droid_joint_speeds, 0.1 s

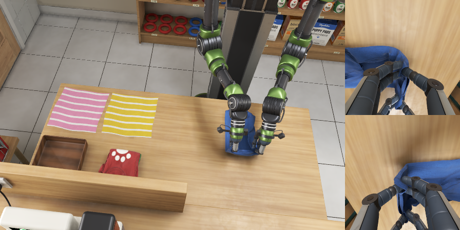R joints -25 4 89 -18 -49 -147, 543 -31 81, 10 9 -99, -99 0 -10, 0, tips 0 -5 141, 12 7 144, -12 8 144. L joints -20 1 92 -15 -49 -152, 541 74 81, 11 -8 -99, 99 3 11, 0, tips 0 7 142, 12 -8 145, -12 -7 144. Torso joints 727. Base. Camera 1259 -281 1356, -56 -3 -83, -11 99 4

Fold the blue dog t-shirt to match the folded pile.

[-0.10, -0.25, 0.41, -0.13, -0.03, 0.14, 1.00, 0.000, 0.000, 0.000, 0.000, 0.000, 0.000, 0.000, 0.000, 0.000, -0.12, -0.24, 0.40, -0.18, -0.04, 0.11, 1.00, 0.000, -0.010, -0.005, 0.000, 0.000, 0.000, 0.000, 0.000, 0.000, 0.000, 0.000, 0.000, 0.00]
